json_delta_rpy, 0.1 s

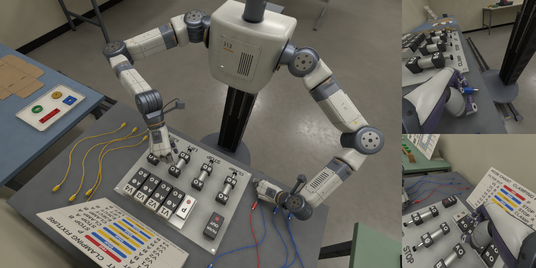R 533 -34 216, -17 30 -94, 87 50 0, 20, tips 15 22 124, 15 71 126, 6 44 74, -10 40 66, -21 39 60. L 348 315 -11, -49 -7 -87, -9 100 -3, 11, tips 18 -30 106, 17 -69 107, 6 -43 74, -10 -40 66, -21 -39 60. Base. Camera 814 210 897, -51 -26 -82, -50 87 3

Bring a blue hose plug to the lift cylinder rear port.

{"left": {"grip": 0.00, "thumb": {"thumb_x": 1.0, "thumb_y": -8.4, "thumb_z": -4.4}, "index": {"index_x": 1.0, "index_y": 7.7, "index_z": -4.2}, "middle": {"middle_x": 0.0, "middle_y": 0.1, "middle_z": -1.1}, "ring": {"ring_x": 0.0, "ring_y": 1.0, "ring_z": -1.0}, "little": {"little_x": 0.9, "little_y": 0.0, "little_z": -1.2}}}
